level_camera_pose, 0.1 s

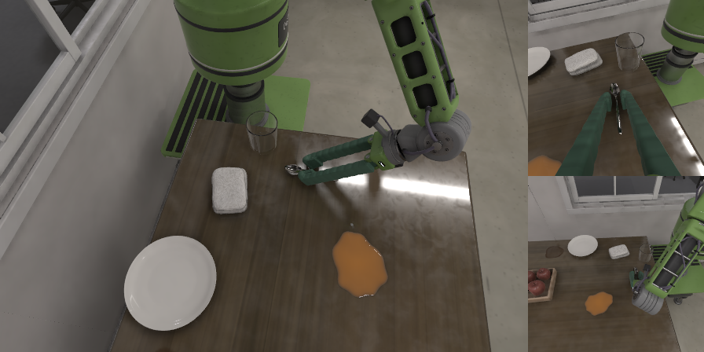R 82 717 424, -68 71 21, 30 0 95, 24. Camera 742, -4 87 49, 100 5 0
R520679356432571521530500595024

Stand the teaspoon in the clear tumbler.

R520679356432571521530500595018
